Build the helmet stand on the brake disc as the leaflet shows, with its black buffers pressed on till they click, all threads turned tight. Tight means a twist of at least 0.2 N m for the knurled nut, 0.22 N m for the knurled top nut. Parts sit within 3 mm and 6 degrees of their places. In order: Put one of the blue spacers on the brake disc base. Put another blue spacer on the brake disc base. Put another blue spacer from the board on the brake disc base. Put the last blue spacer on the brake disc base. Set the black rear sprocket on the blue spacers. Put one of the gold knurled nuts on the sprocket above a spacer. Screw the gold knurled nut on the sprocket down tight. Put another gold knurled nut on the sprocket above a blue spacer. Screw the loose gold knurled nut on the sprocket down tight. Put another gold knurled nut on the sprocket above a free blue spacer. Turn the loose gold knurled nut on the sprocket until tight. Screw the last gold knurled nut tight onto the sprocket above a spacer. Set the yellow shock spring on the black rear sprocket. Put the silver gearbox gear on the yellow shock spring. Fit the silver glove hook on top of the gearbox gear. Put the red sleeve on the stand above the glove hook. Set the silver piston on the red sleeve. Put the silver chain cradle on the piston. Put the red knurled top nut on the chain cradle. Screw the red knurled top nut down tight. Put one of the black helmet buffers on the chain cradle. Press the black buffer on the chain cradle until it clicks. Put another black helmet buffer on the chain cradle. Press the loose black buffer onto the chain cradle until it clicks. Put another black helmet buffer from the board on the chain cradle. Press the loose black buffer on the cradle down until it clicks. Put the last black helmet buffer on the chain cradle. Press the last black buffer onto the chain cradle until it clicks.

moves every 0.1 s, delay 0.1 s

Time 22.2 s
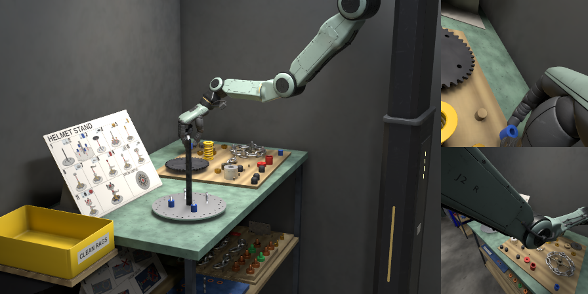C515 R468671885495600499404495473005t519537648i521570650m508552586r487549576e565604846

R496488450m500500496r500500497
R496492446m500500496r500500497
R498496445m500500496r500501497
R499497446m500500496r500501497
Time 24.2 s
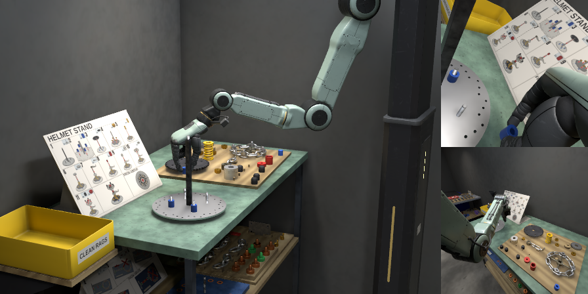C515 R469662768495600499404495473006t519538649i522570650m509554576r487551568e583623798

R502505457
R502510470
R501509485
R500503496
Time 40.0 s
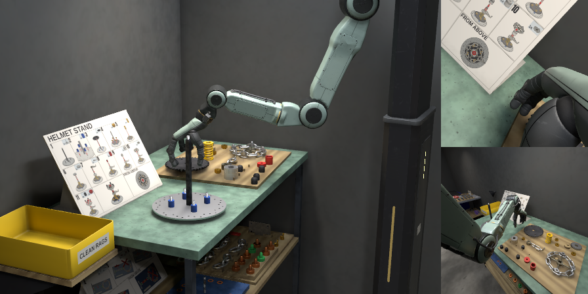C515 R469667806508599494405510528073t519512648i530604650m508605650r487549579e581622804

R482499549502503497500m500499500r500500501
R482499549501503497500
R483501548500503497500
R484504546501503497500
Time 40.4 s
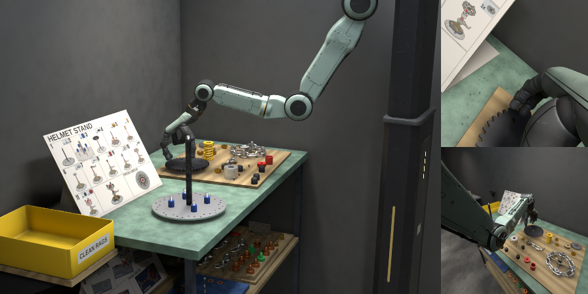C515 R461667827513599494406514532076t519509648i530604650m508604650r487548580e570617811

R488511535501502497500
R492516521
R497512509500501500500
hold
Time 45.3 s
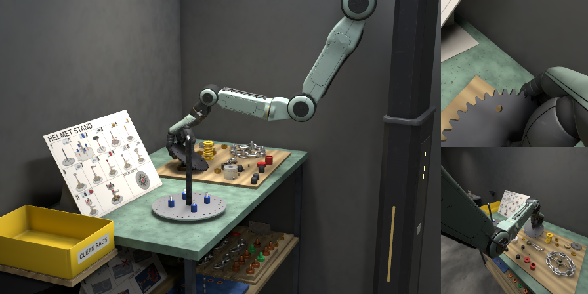C515 R463671838507600497407508535028t518530648i531582648m508572646r486552567e574619814

R504492498497500494500t505518495i499492499m500502500
R503494499498500495500t504516496i499493499m500502500
R503495500499500496500t503513497i499492499
R502496499499500497500t502513498i499490499m500498501
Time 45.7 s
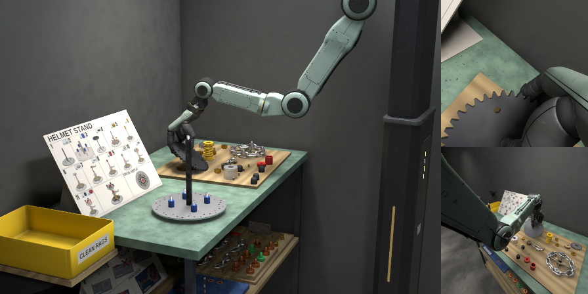C515 R465667837517598494408518535022t521537647i531581648m508575646r486552567e568616816

R502497499498500498500t501509498
R503496499498500498500t501509498i499491499m500497500
R504496500499500497500t501510497i499491498m500497499
R502495500499500497500m500497500
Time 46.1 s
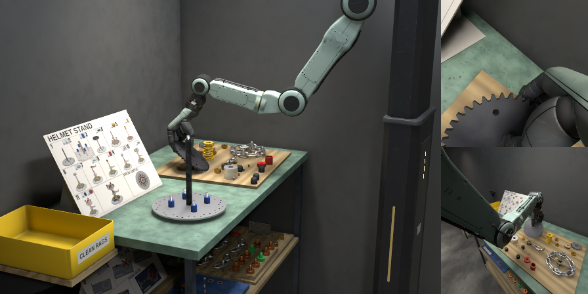C515 R466665837523597491409524534014t521541646i530575648m508572647r486552567e565614816

R501496500498500495500t501509498i499493499m500497500
R500497500497500493500m500496499
R498496500497500492500m500495498
R498496500497500492500t500506498i500495499m500493497
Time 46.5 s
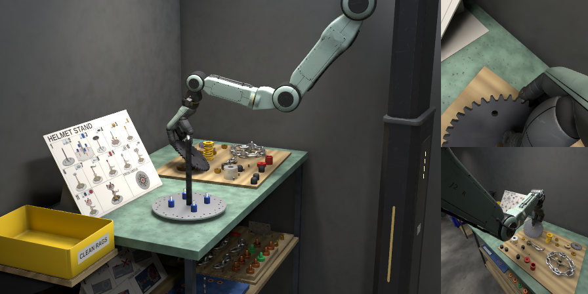C515 R466664837532594488412535533006t521546645i530571648m508572648r486551567e560611818

R499496501496500492500t500505499m500491497
R499495501496500492500i500495499m499490496
R498495501497500491500i499495499m499489495
R498496501497500490500i499494498m499488494
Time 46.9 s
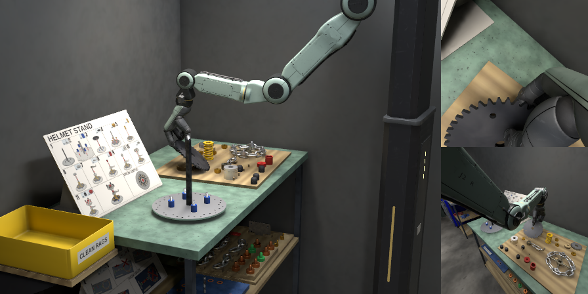C515 R466663837545588483418548531003t521549645i530570648m508573650r486551566e552604821

R498496501496500490500m499487494
R498496501496500491500i499496499
R500496500498500494500t500503499m499486493
hold
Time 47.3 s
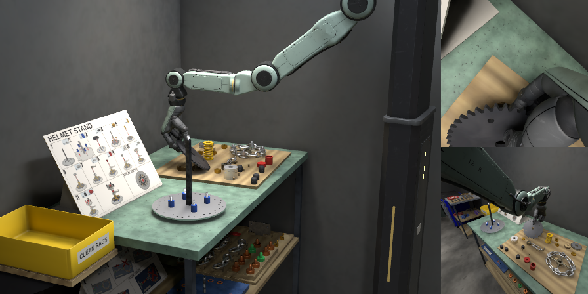C515 R466662837557579478426561528002t520548646i530568648m508571649r486551566e542593824

R501497500500500500500t499506499i500494498m500492496
Rt499507498i500493498m500495498
R500497500t500512496i499493498m499492496r500500501
R500490500t501523490i498487495m499486493
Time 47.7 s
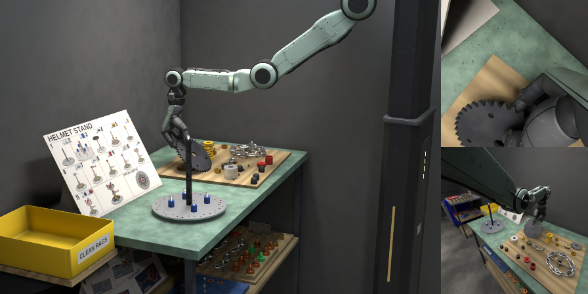C515 R466662837558579478426562528002t521547647i530568649m508567647r486552567e540591824

R500480500t502528487i497484493m499483490
R499474500t502529487i497483493m499481490
R500474500t502530486i497482493
R500475500t502531485i498484493
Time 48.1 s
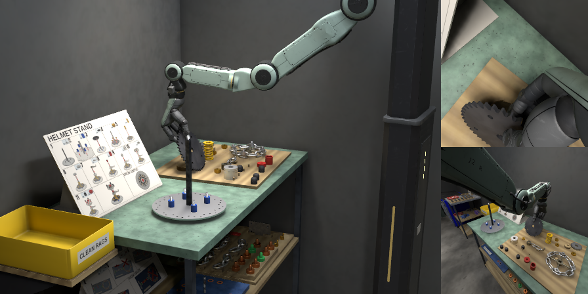C515 R466654837557579478426561528001t520547647i529567648m508566647r486552568e541592824

R499472499499501499500t503532484
R495469493498505497500
R491469486496509495500
R488473479495513493500
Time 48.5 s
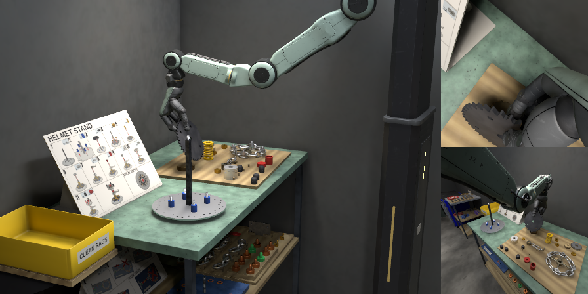C515 R465643834557578474429563531000t520546647i530566648m507565647r486552568e539590824

R487478475494515493500
R487482473493516493500
R488483473493516493500
R489483472493516494500
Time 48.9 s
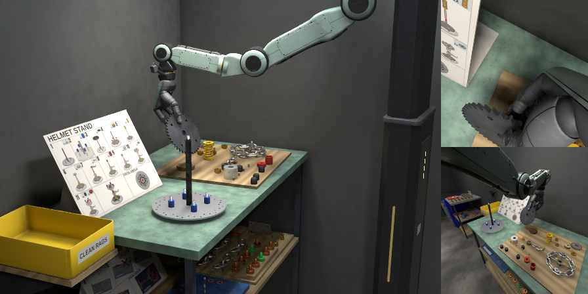C515 R459635822556568454444573539000t520546647i530566648m507565647r486552568e532579823

R489484471493516495500
R490484470493517496500
R490484470494517496500t502532484i497486494m499482489
R492485470494517496500
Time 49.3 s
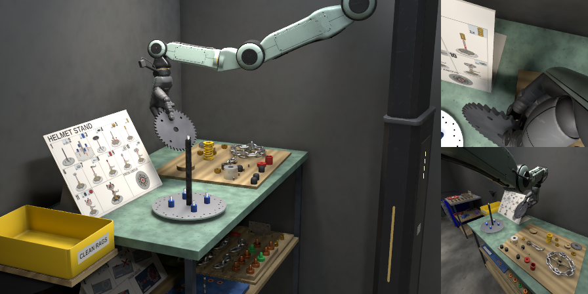C515 R454628808546560434459580544000t520546647i530566648m507566647r486552568e528573821

R493484469493517497500
R495484468493517497500
R496484468493517497500
R498484468492517497500
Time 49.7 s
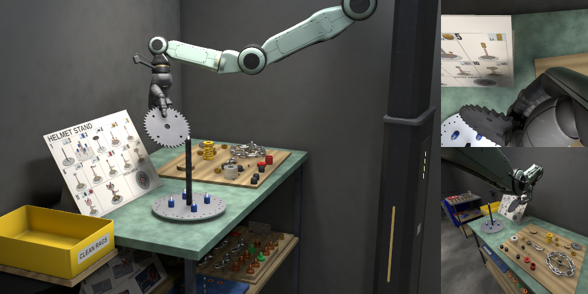C515 R450622794530552420475585546001t520546647i529565648m512566647r486552568e529576817

R500484468492516498500
R503485468492516498500i498487495m495480488
R506485468491517498500
R510485469491517498500
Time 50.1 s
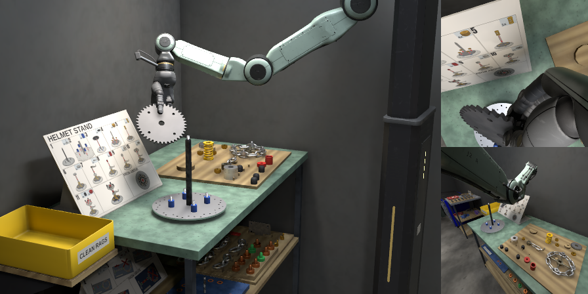C515 R449616779509542410488590541001t519546647i529566649m508567647r486552568e534585812

R514486469491516499500
R520487469491516499500
R526489469491516499500
R531491471491516499500
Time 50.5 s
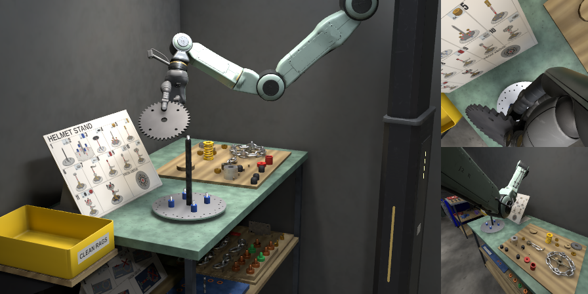C515 R454611764485532407499594533001t518546647i529567649m505566646r486552568e544598806

R536493472491515500500
R541498472491515500500
R545503472492515500500
R538511478493512500500
